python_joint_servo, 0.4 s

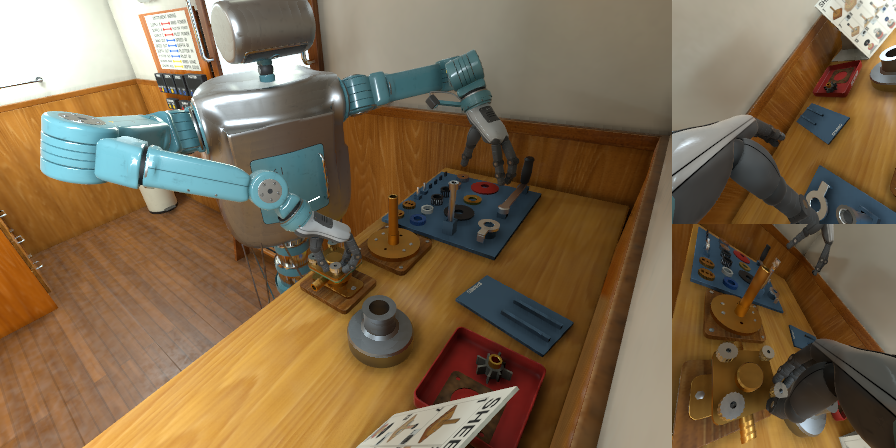R joints 117 30 -120 116 -103 30 -151, 438 -25 940, 0 0 -100, 43 90 0, 21, tips 15 28 124, 24 62 126, 7 67 125. L joints 122 86 -99 128 75 -73 45, 444 357 1052, 0 0 -100, -100 0 0, 96, tips 15 12 123, 24 -106 124, 6 -106 125. Torso joints 278. Base. Camera 959 -231 1397, -78 33 -54, 44 89 -9
right.servo_j([2.049, 0.524, -2.098, 2.031, -1.792, 0.531, -2.632])
right.gripper.move(0.021)
right.move_thumb(0.015, 0.028, 0.124)
right.move_index(0.024, 0.062, 0.126)
right.move_middle(0.007, 0.067, 0.125)
left.servo_j([2.132, 1.497, -1.731, 2.238, 1.310, -1.273, 0.778])
left.gripper.move(0.096)
left.move_thumb(0.015, 0.012, 0.123)
left.move_index(0.024, -0.106, 0.124)
left.move_middle(0.006, -0.106, 0.125)
torso.move(0.278)
base.move(0.000, 0.000, 0.000)

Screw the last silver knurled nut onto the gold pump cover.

right.servo_j([2.021, 0.528, -2.061, 2.085, -2.014, 0.646, -2.294])
right.gripper.move(0.002)
right.move_thumb(0.017, 0.049, 0.118)
right.move_index(0.022, 0.051, 0.122)
right.move_middle(0.005, 0.055, 0.122)
left.move_index(0.024, -0.105, 0.124)
